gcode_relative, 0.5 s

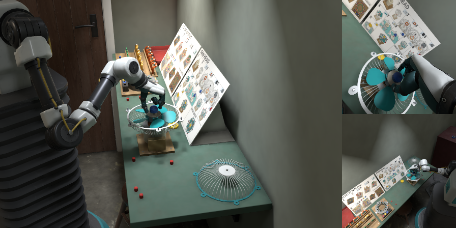R 389 -323 171, 0 0 -100, 98 -18 0, 27, tips 15 17 124, 16 76 125, 6 43 74, -10 40 66, -22 39 60. Base. Camera -350 -1303 848, 56 66 -50, 76 -65 -1

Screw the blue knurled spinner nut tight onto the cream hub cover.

G91 G1 X-0.1 Y-1.3 Z-0.3 A0.0 B0.0 C0.0 S27.3
